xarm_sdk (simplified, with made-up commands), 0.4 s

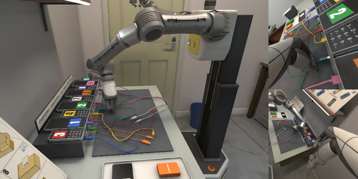R 477 -169 519, -13 12 -98, 72 69 0, 12, tips 16 31 122, 18 71 124, 7 47 80, -11 44 71. L 642 335 17, 3 -7 -100, 32 -94 8, 0, tips 18 -44 123, 20 -56 124, 7 -47 77, -11 -44 69. Base. Camera 516 1117 487, -1 -91 -41, -100 1 0
right.set_servo_cartesian([477.1, -169.3, 519.4, -179.7, -10.2, 133.9])
right.set_gripper_position(101)
right.move_thumb(16.4, 30.8, 122.2)
right.move_index(17.9, 71.4, 123.9)
right.move_middle(7.1, 47.3, 80.0)
right.move_ring(-10.7, 43.7, 70.8)
left.set_servo_cartesian([641.9, 335.0, 17.2, 175.5, -0.1, 18.9])
left.set_gripper_position(0)
left.move_thumb(18.5, -43.7, 122.7)
left.move_index(19.9, -55.6, 124.2)
left.move_middle(6.8, -46.9, 77.0)
left.move_ring(-10.6, -43.7, 68.9)
base.move(0.0, 0.0, 0.0)

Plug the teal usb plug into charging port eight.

right.set_servo_cartesian([477.9, -169.3, 519.1, -179.7, -10.2, 133.9])
right.set_gripper_position(97)
right.move_thumb(16.5, 30.1, 122.2)
right.move_index(17.9, 71.3, 123.8)
right.move_middle(7.1, 47.0, 79.6)
right.move_ring(-10.8, 43.9, 70.6)
left.set_servo_cartesian([637.0, 343.0, 14.2, 175.6, 0.1, 18.9])
left.move_thumb(21.3, -68.5, 109.9)
left.move_index(24.9, -31.9, 107.2)
left.move_middle(6.9, -47.0, 72.4)
left.move_ring(-10.6, -43.7, 64.0)
base.move(0.2, 0.0, 0.0)
